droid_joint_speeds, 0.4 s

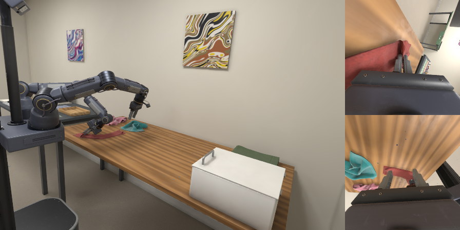R joints 33 56 39 56 -34 84 -108, 577 -314 191, -12 32 -94, -94 -34 0, 56. L joints -28 95 11 56 -40 102 91, 382 -4 29, -41 70 -59, -29 51 81, 4. Torso joints 593. Base. Camera -351 -1351 550, 79 57 -23, 60 -80 8

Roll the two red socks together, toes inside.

[0.00, 0.00, 0.00, 0.00, 0.00, 0.00, 0.00, 0.49, 0.00, -0.01, 0.00, 0.01, 0.01, 0.01, 0.01, 0.86, 0.000, 0.000, 0.000, 0.000]
